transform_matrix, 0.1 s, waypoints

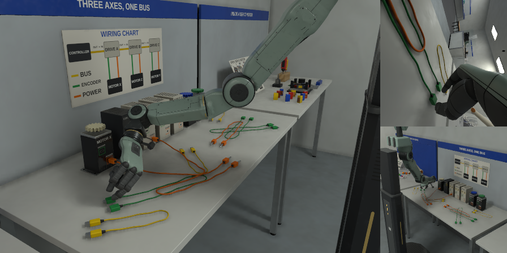R 583 402 39, 37 57 -73, -84 55 0, 17, tips 20 31 148, 20 82 150, 8 52 89, -13 49 79. Base. Camera 7 1008 521, 43 -84 -32, -89 -46 0
matrix: -0.402 -0.836 0.373 0.583 -0.611 0.548 0.571 0.402 -0.682 0.002 -0.731 0.039; gripper: 0.017; thumb: 0.020 0.031 0.148; index: 0.020 0.082 0.150; middle: 0.008 0.052 0.089; ring: -0.013 0.049 0.079
base: 0.000 0.000 0.000

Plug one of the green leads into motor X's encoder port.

matrix: -0.403 -0.832 0.382 0.588 -0.607 0.555 0.569 0.400 -0.685 -0.002 -0.729 0.017; gripper: 0.018; thumb: 0.020 0.030 0.148; index: 0.020 0.082 0.149; middle: 0.008 0.053 0.089
base: 0.000 0.000 -0.001
